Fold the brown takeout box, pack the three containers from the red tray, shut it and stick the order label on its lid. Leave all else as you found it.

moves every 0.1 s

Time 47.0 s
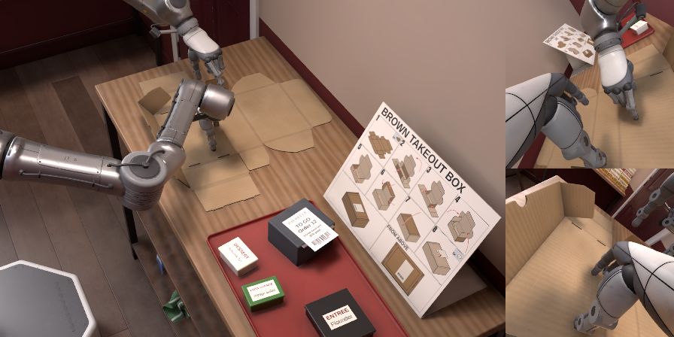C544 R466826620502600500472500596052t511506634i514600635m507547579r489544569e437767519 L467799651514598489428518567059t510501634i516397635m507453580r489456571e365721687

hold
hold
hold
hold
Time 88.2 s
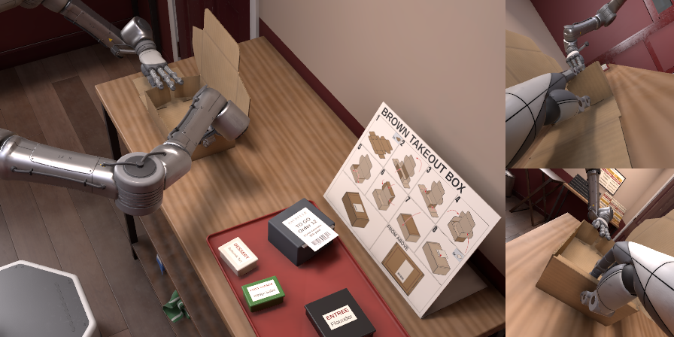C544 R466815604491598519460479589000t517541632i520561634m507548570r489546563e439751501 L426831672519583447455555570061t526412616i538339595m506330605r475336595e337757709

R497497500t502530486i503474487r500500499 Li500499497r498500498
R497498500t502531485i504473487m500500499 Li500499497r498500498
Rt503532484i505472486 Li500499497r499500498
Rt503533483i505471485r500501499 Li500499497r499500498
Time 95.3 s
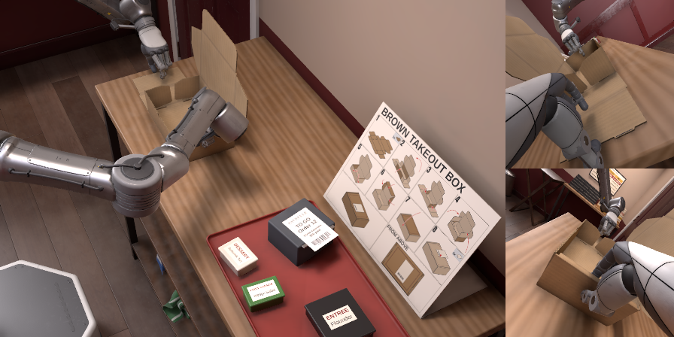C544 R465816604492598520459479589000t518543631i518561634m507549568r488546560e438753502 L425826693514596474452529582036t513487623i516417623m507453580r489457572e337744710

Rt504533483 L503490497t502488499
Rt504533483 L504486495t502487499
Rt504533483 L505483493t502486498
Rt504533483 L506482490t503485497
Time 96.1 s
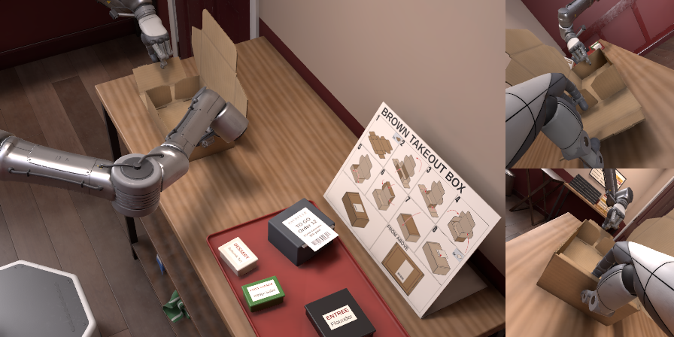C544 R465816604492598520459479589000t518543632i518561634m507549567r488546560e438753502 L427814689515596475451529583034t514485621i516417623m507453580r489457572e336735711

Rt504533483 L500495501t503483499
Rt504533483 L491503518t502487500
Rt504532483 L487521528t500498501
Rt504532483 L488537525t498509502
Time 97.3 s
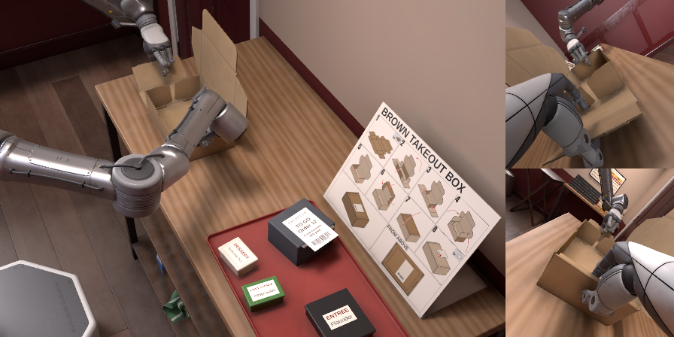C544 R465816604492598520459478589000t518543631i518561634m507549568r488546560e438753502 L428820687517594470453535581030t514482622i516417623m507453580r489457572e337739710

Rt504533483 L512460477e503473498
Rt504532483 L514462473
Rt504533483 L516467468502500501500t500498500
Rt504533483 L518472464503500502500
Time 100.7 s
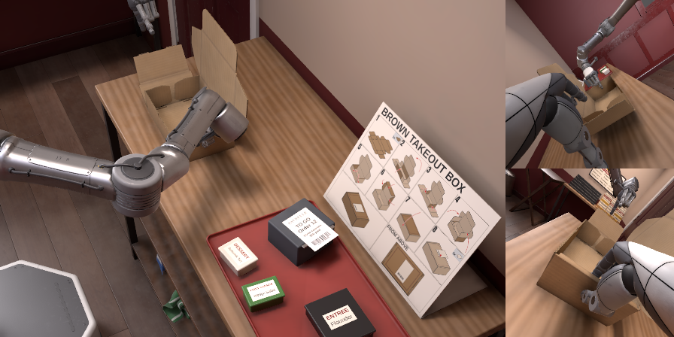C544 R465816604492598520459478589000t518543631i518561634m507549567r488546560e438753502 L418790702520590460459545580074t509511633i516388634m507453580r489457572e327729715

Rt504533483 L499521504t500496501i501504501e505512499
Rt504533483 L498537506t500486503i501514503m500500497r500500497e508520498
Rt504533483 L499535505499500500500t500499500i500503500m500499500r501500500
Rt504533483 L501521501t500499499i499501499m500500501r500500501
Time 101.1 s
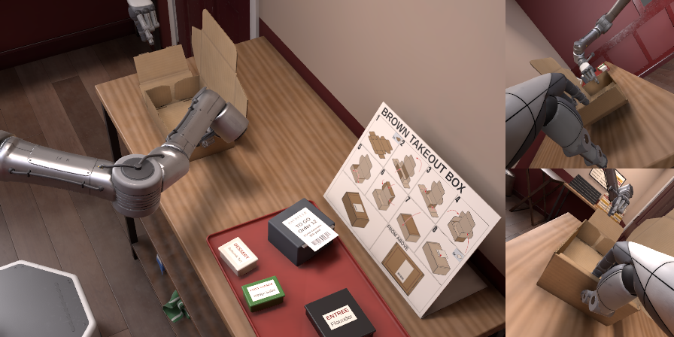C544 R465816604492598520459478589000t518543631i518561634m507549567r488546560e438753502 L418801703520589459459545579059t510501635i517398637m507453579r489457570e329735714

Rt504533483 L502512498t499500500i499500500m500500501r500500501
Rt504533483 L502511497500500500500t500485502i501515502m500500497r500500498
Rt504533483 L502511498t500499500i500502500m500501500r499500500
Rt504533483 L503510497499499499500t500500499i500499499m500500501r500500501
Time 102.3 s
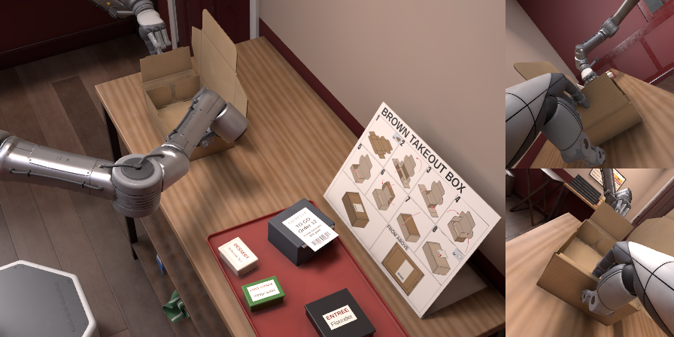C544 R465816604492598520459478589000t518543631i518561634m507549567r488546560e438753502 L429802680524584452461554575050t511496633i516406635m507453580r489457572e334737712

Rt504533483 L517499466496500498500t501479500i501521499m500500497r500500497
Rt504533483 L517502467496499498500t501474498i502526497
Rt504533483 L517508468495499497500t502466493i503530493m500500496r500500497
Rt504533483 L515514470496500498500t499506500i499487501m500500502r500500502
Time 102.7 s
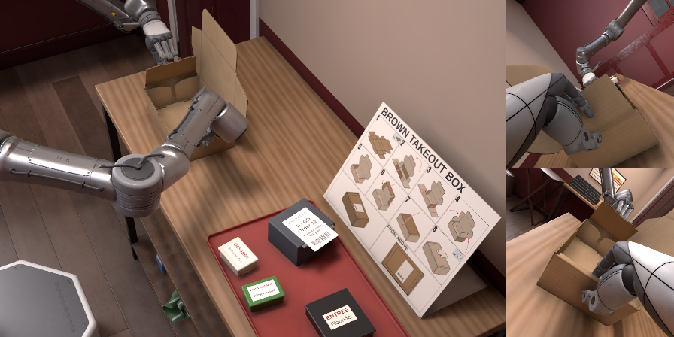C544 R465816604492598520459478589000t518543631i518561634m507549567r488546560e438753502 L435802666527581447463559572008t516468632i518435632m507453577r489456568e338741710

Rt504533483 L512518475501500500500t497517502i498473503
Rt504533483 L510517481506500503500t498512503i497474505
Rt504533483 L507515487511500505500t499504501i498485501
Rt504533483 L504511494513500507500t500499500i499498500
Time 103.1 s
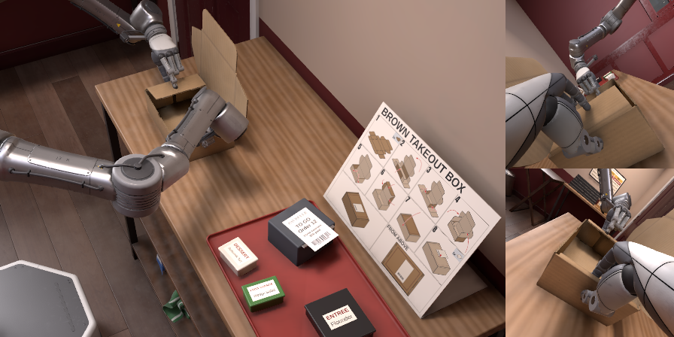C544 R465816604492598520459478589000t518543631i518561634m507549567r488546560e438753502 L439808658525583450462556574033t513481634i516411636m507453580r489457571e343743707

Rt504533483 L503509496513500507500i500503500
Rt504533483 L503508498513500507500i501506500
Rt504533483 L502506499512500506500t500500499i501508500e513478491
Rt504533483 L501506500511500506500t500492499m500500499r500500499e513479490
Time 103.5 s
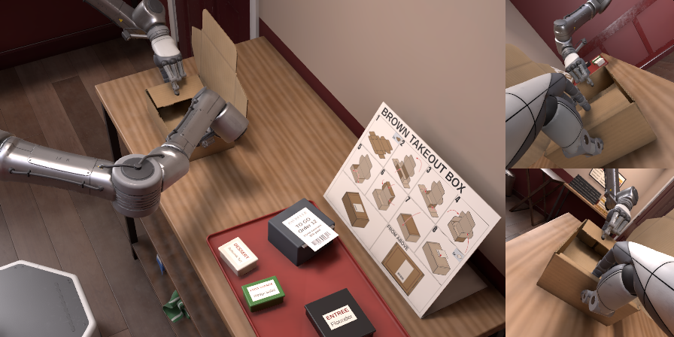C544 R465816604492598520459478589000t518543631i518561634m507549567r488546560e438753502 L439811657517593466458538582033t513482634i516412636m507453580r489456571e348734704

Rt504533483 L501505501510500505500t501492499m500500498r500500498
Rt504533483 L501505501509500505500t501492500
Rt504532484 L501504501509500505500t500494500i501506500m500500498r500500498
Rt504533483 L501504501509500505500t500494499i501507499
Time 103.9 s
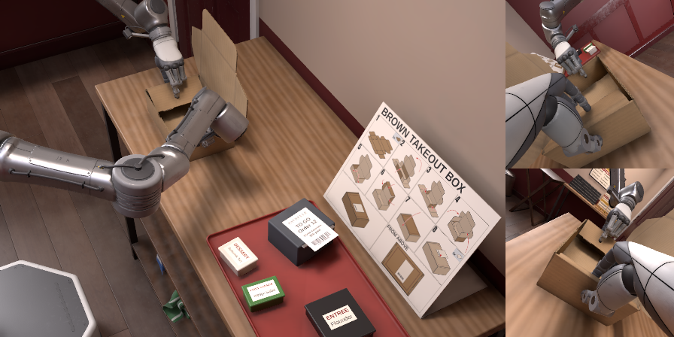C544 R465816604492598520459478589000t518543631i518561634m507549567r488546560e438753502 L439813658510597479455523586028t514478634i516414636m507453578r489456569e352727700

Rt504533483 L501504502509500505500t500495499i501508499
Rt504533483 L500504503509500505500t500495499
Rt504532484 L500504503509500505500
Rt504532483 L500504502510500505500t500495500i500505500
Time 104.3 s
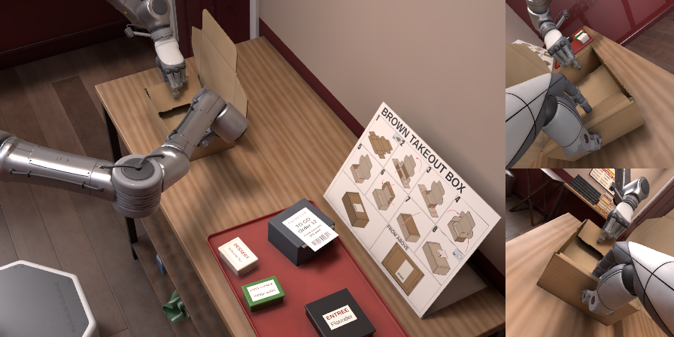C544 R465816604492598520459478589000t518543631i518561634m507549567r488546560e438753502 L439814659503600493454507589023t514475633i517419635m507453577r489456568e357721695

Rt504533483 L501504502510500505500t500495500i500505500e511491488
Rt504533483 L500504502510501505500t499496500i500505500e510496490
Rt504532484 L500505504510500505500t499496499i500506499e510498490
Rt504532484 L500504504509500505500t500496499i500507499e510497489
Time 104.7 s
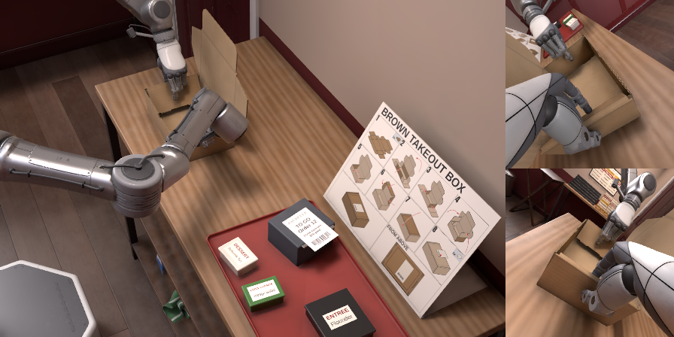C544 R465816604492598520459478589000t518543631i518561634m507549567r488546560e438753502 L439816660496600508455491589017t515470633i516420635m507453577r489456568e360718691

Rt504532484 L500503503506500503500t500497499e508498492
Rt504532484 Lt500498500
Rt504532484 Lt500498500
Rt504532484 Lt500498500
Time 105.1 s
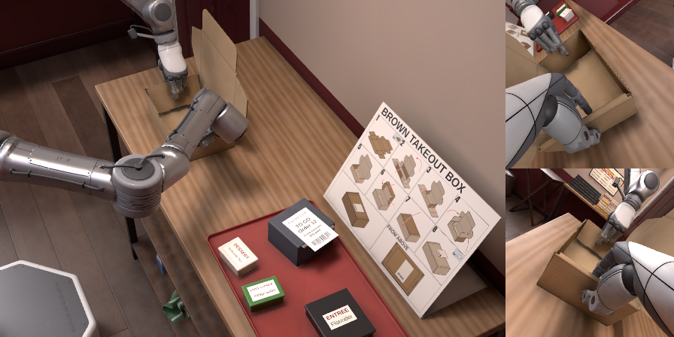C544 R465816604491598520459478589000t518543631i518561634m507549567r488546560e438753502 L438816661493599513455485588013t516467633i516422635m507453577r489456568e362717689

Rt504532483 Lt500498500i501506499
R500501501500500500500t504532484 L500501501t500499500
Rt504532484 Lt499499500
R500502502t504533483 Lt499499500i500506499
Rt504533483 Lt500497500
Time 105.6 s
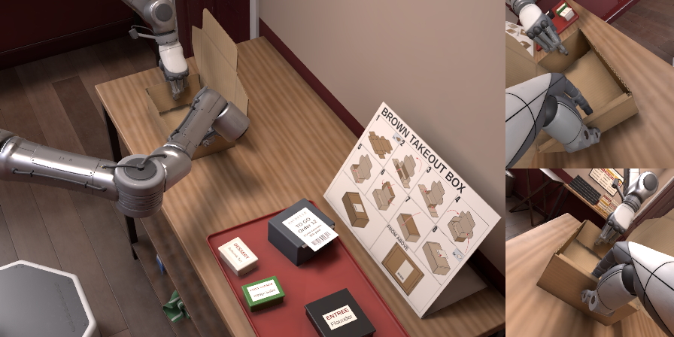C544 R466816605491598520459478589000t517543632i518562634m507549568r488546560e439753501 L439817661493599513455485588012t516467633i517424635m507453577r489456568e362717689

Rt504533483 Lt500497500i500505500
R498505499t504533483 L498499500498500499500t500496499m500500499
R497515499499500500500t504533483 L497498501492500496500t500495499i501508499r500499499
R497522499498501500500t504533483 L495497502485500492500t500492498i501510498
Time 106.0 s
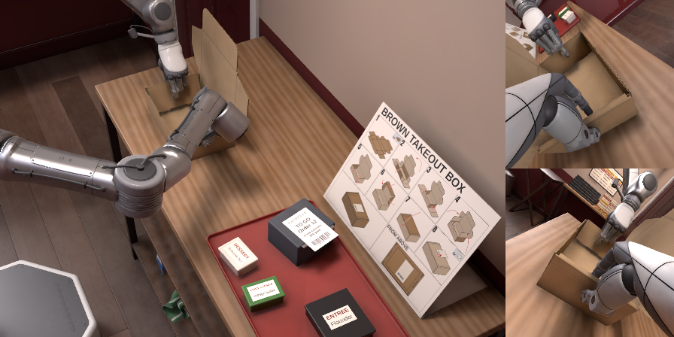C544 R466816605492598520459478589000t518543632i518562634m507549568r488546560e438753501 L439816661494599511455488588011t516466633i517425635m507453576r489456568e360718692

R497523499t504532483 L495499504482500491500t500490498i501510498m500500499
Rt504532483 L497501505482500491500t501488497i501509498r500500499
Rt504532483 L499502505483500491500t501488497i501509498
Rt504532483 L499503504483500491500t500487496i501511497r500500499
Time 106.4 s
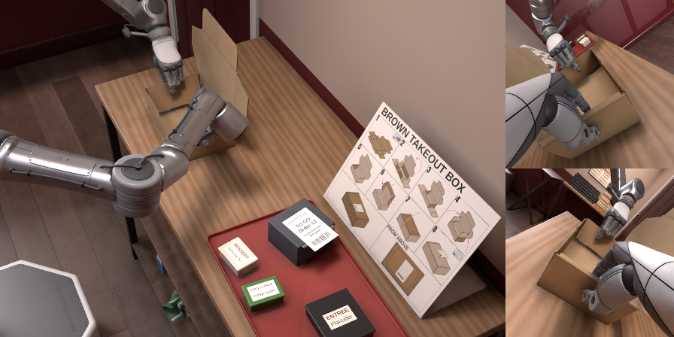C544 R466816605493598520460479589000t518544631i518562634m507549567r488546560e438754502 L437815661508598485455517588006t516463633i517429634m507453575r489456567e350731702

Rt504532483 L499503504482500491500t500487496i501511497m500500499
Rt504532483 L499503503482500491500t500486495i501512497r500500499
Rt504532483 L500503503482500491500t501486495i502512497
Rt504532483 L500502502484500492500t500486495i502512496r500500499
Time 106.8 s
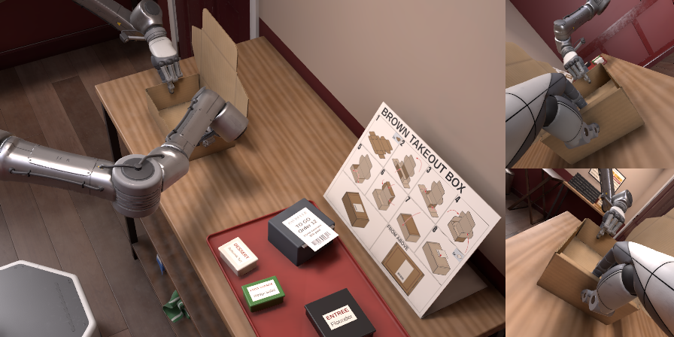C544 R466816605493598520460479589000t518544631i518562634m507549567r488546560e438754502 L437815662519592465458540582000t517459632i517434634m507453574r489456566e342745707

Rt503532483 L500501500490500495500t500486495i502513496m500500499
Rt504532483 L501500498498500500500t500485495i502514495
Rt504532483 L503499496509500505500t500485494i502516494r500500499
Rt504532483 L504498493516500509500t500484494i502517494
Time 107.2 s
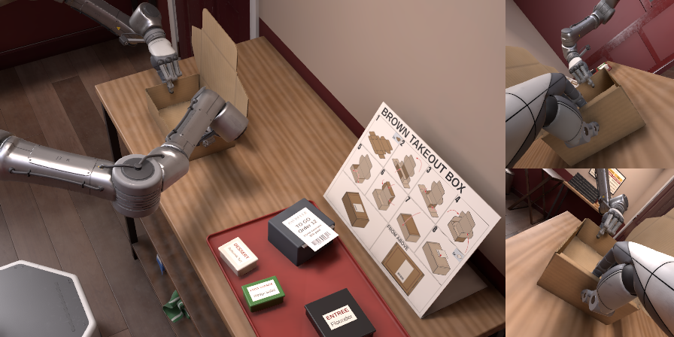C544 R466816605493598520460479589000t518544631i518562634m507549567r488546560e438754502 L437816663522587457460549578000t518457632i518434634m507453573r489456565e342747707

Rt504532483 L504497492520500511500t500483493i502518493r500499499
R497522498t504532483 L504497493518500510500t501481492m500499499
Rt504532483 L503499495511501506500t501479491i503517493
R497522498t503532483 Lt501477490r500500499
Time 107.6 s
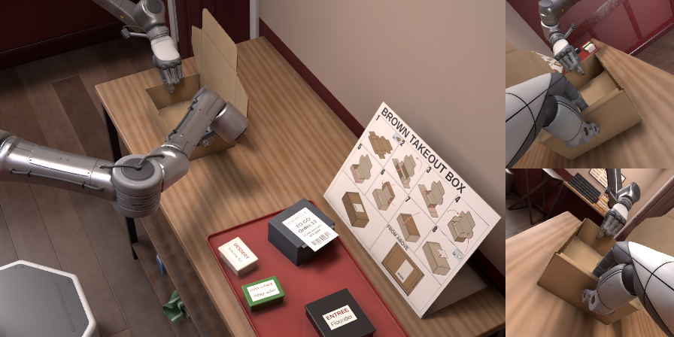C544 R466817605493598520460479589000t518544631i518562634m507549567r488546560e438754502 L437815662510598481456522587000t517459632i517438633m507452572r489455564e348734704

Rt503532483 Lt501476489i503517493m500500499
Rt503532483 L501500498500500500500t502473488i504519492
Rt503532483 Lt502472487i504521491
Rt503532483 Lt502471487m500500499r500499499
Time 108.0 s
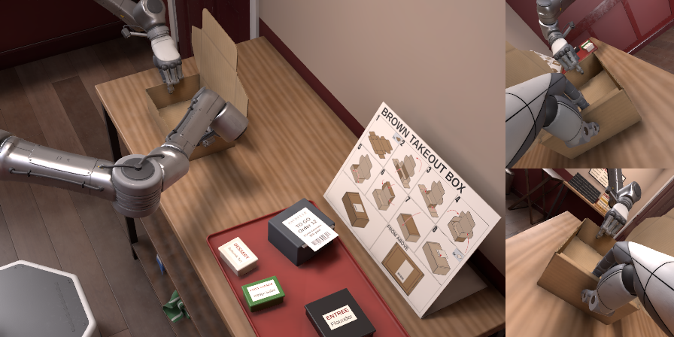C544 R466817605493598520460479589000t518544631i518562634m507549567r488546560e438754502 L437815662510598481456521587000t517458632i519438633m507452571r489455563e348734704

Rt503532483 Lt502471486i501523490
Rt503532483 L501502497t502470485i501523489
Rt503532483 L501508496t503469484i501525488r500500499
Rt503532483 L501513496t503468484m500500499
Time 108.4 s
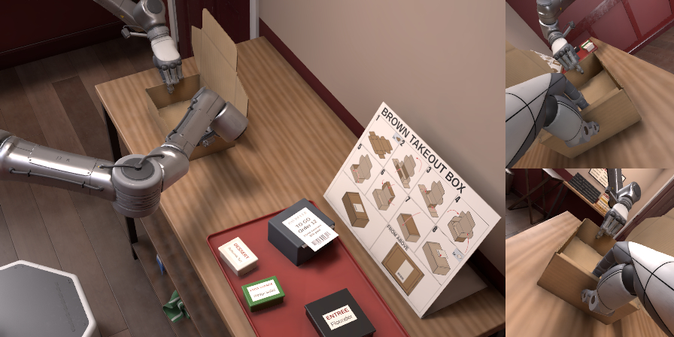C544 R466817605493598520460479589000t518544631i518562634m507549567r488546560e438754502 L437816662510598481456521587000t517457632i518438633m507452570r489454562e348734704

Rt503532483 L502518497t503468483i504526487
Rt503532483 L502522497t503469484i505528485
Rt503532483 L502522497t504468483i506529484m500500499r500500499
Rt503532483 Lt504468483i506530484
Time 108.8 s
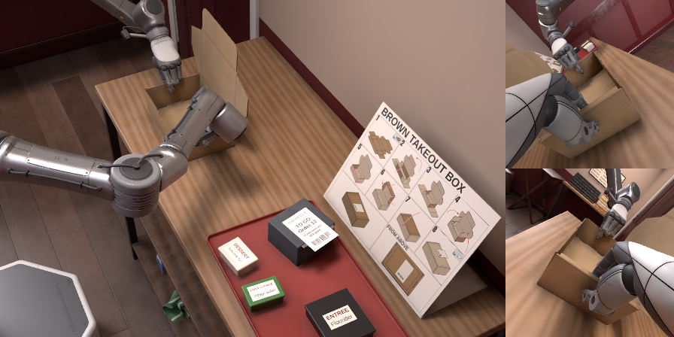C544 R466816605493598520460479589000t518544631i518562634m507549568r488546560e438754503 L437816662511598481456522587000t518457632i518439633m507451569r489454561e348735703

Rt503532483 Lt504467483
Rt503532483 Lt504467483
Rt503532483 Lt504467483
Rt503532483 Lt504467483r500499500
Rt503532483 Lt504467483
Rt503532483 L502522497t504467483
Rt503532483 Lt504467483
Rt503532483 Lt504467483
Rt503532483 Lt504467483
Rt503532483 L502523497t504467483
Rt503532483 Lt504467483
Rt503532483 Lt504467483
Rt503532483 Lt504467483
Rt503532483 Lt504467483
Rt503532483 Lt504467483
Rt503532483 Lt504467483
Rt503532483 Lt504467483
Rt503532483 Lt504467483
Rt503532483 Lt504467483
Rt503532483 Lt504467483
Rt503532483 Lt504467483
Rt503532483 Lt504467483
Rt503532483 Lt504467483
Rt503532483 Lt504467483
Rt503532483 Lt504467483
Rt503532483 Lt504467483
Rt503532483 L502521496502500503500t504467483
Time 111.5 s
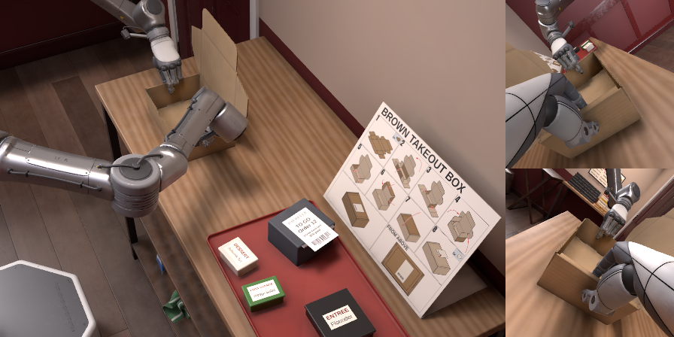C544 R466816605493598520460479589000t518544631i518562634m507549568r488546560e438754503 L437816662511598481456522587000t518457632i518439633m507450568r489453561e349735703

Rt503532483 L503517495507500506500t504467483
Rt503532483 L503514494512500508500t504467483m500501500
Rt503532483 L504510494515500508500t504467483
Rt503532483 L504506494515500509500t504467483i506529484
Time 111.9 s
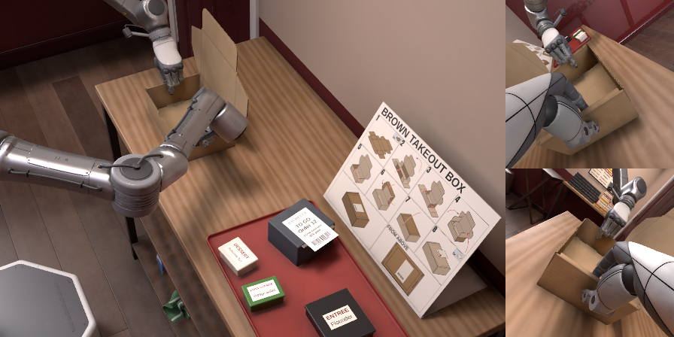C544 R466817605493598520460479589000t518544631i518562634m507549567r488546560e438754502 L437816662503600495455506589000t517458632i518440632m507451568r489453561e354727699

Rt503532483 L504503495515500509500t504466482
Rt503532483 L503501496513500507500t504465482i506528485
Rt503532483 L503501498508500504500t504464481
Rt503532483 L502501499t505464481i506527486
